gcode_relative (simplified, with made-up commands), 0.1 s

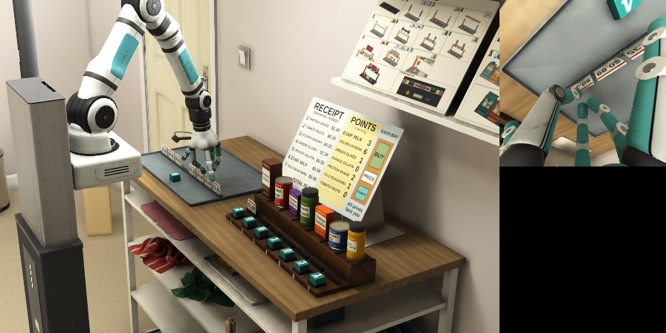R 501 146 81, 12 0 -99, 99 -1 12, 13, tips 0 -14 147, 113 -37 129, 9 12 146, -9 11 147, -113 -37 129. Base. Camera -550 -1974 1003, 46 81 -36, 87 -50 0

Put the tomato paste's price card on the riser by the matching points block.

G91 G1 X-0.3 Y-0.4 Z-2.2
M100 (thumb) 0.0 -1.0 0.0
M100 (ring) -0.5 1.1 0.0
